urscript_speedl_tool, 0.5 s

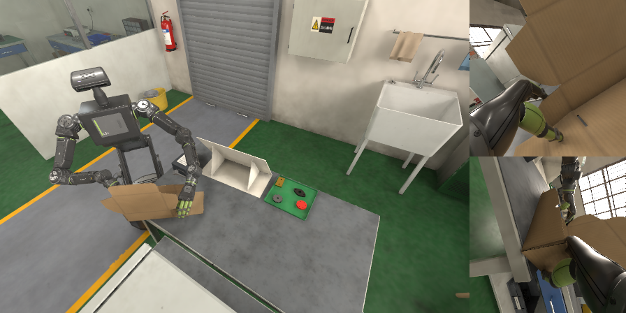R -600 1007 685, 19 82 -55, 97 -23 -1, 8, tips 13 35 123, 21 55 124, 4 61 124, -13 64 121, -27 67 109. L -314 981 632, -24 83 -51, 4 53 85, 69, tips 15 4 125, 22 -60 125, 4 -101 125, -13 -101 122, -28 -100 104. Base. Camera 1825, -2 69 73, 100 3 0

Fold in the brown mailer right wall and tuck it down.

speedl(in_tool([-0.015, 0.009, -0.020, 0.00, 0.02, 0.02]), a=5) # right
rq_move(255) # right
set_thumb([0.000, 0.000, 0.000]) # right
set_index([0.000, 0.000, 0.000]) # right
set_middle([0.000, 0.000, 0.000]) # right
set_ring([0.000, -0.003, 0.000]) # right
set_little([0.000, 0.000, 0.000]) # right
speedl(in_tool([-0.001, 0.000, 0.001, 0.00, 0.00, 0.00]), a=5) # left
rq_move(57) # left
set_thumb([0.000, 0.000, 0.000]) # left
set_index([0.000, 0.000, 0.000]) # left
set_middle([0.000, 0.000, 0.000]) # left
set_ring([0.000, 0.000, 0.000]) # left
set_little([0.000, 0.000, 0.000]) # left
set_base([0.000, 0.000, 0.000])
